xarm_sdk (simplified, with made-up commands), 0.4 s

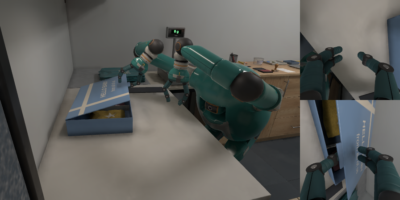R 540 -269 930, 58 -29 -76, 68 -34 65, 36, tips 0 -27 145, 12 26 147, -12 26 147. L 426 -24 900, 8 -2 -100, 65 -76 7, 35, tips 0 27 145, 12 -26 146, -12 -26 146. Base. Camera 995 537 1243, -56 -73 -40, -80 59 4
right.set_servo_cartesian([540.3, -269.0, 929.9, 139.7, 0.1, 63.1])
right.set_gripper_position(244)
right.move_thumb(0.0, -27.0, 145.0)
right.move_index(11.5, 26.4, 146.9)
right.move_middle(-11.5, 26.2, 146.9)
left.set_servo_cartesian([425.6, -23.5, 900.4, 176.0, -2.7, 40.6])
left.set_gripper_position(238)
left.move_thumb(0.0, 26.8, 145.0)
left.move_index(11.5, -25.7, 146.4)
left.move_middle(-11.5, -25.6, 146.5)
base.move(0.0, 0.0, 0.0)

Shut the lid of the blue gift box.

right.set_servo_cartesian([532.4, -264.6, 902.0, 141.1, 0.0, 63.1])
right.set_gripper_position(240)
right.move_thumb(0.0, -26.6, 145.2)
right.move_index(11.5, 26.3, 147.0)
right.move_middle(-11.5, 26.1, 146.9)
left.set_servo_cartesian([425.5, -23.6, 900.6, 176.0, -2.7, 40.6])
left.set_gripper_position(239)
left.move_thumb(0.0, 27.8, 145.3)
left.move_index(11.5, -25.5, 146.4)
left.move_middle(-11.5, -25.8, 146.4)
base.move(-0.1, 0.0, 0.0)
